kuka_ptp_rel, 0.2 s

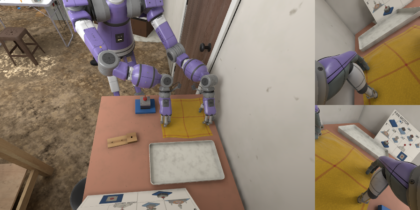R joints 90 -5 -97 60 32 -79 100, 569 82 814, 2 -1 -100, 93 -37 2, 75, tips 15 -3 124, 21 79 125, 4 95 125, -12 72 122. L joints 63 18 -4 56 31 -60 -25, 655 284 814, 2 0 -100, -97 26 -2, 67, tips 15 3 124, 21 -75 125, 4 -84 125, -12 -64 122. Torso joints 453. Base. Camera 960 -206 1564, -52 30 -80, 43 90 6

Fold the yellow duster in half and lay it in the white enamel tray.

R: PTP_REL {A1 -0.02, A2 -0.08, A3 0.01, A4 -0.27, A5 0.05, A6 0.15, A7 -0.12}
R: GRIP(45.7)
R: SET_thumb({thumb_x 0.5, thumb_y 10.3, thumb_z 0.1})
R: SET_index({index_x 0.0, index_y -6.3, index_z -0.9})
R: SET_middle({middle_x 0.0, middle_y -3.3, middle_z -0.1})
L: PTP_REL {A1 0.17, A2 -0.05, A3 -0.04, A4 -0.35, A5 0.00, A6 0.13, A7 -0.09}
L: GRIP(51.3)
L: SET_thumb({thumb_x 0.5, thumb_y -12.3, thumb_z 0.4})
L: SET_index({index_x 0.0, index_y 5.6, index_z -0.5})
L: SET_middle({middle_x 0.0, middle_y 1.1, middle_z -0.4})
L: SET_ring({ring_x 0.0, ring_y -5.7, ring_z 0.0})
